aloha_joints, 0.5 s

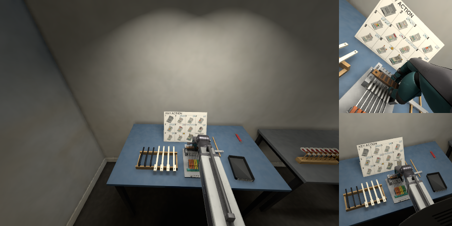R joints 3 84 35 2 -47 -4, 672 -15 119, 0 0 -100, 100 -1 0, 15, tips 15 31 122, 24 60 122, 6 61 123, -8 29 71, -16 30 62. Torso joints 693. Base. Camera 43 174 872, 83 2 -56, 3 -100 0
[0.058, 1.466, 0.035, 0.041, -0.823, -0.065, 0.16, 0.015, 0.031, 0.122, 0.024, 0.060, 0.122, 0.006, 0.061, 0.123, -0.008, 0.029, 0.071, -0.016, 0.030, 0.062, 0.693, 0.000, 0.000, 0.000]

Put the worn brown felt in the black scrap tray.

[0.187, 1.494, 0.012, -0.114, -0.853, 0.190, 0.00, 0.016, 0.042, 0.118, 0.023, 0.056, 0.122, 0.005, 0.056, 0.121, -0.008, 0.029, 0.068, -0.015, 0.030, 0.064, 0.693, 0.000, 0.000, 0.000]
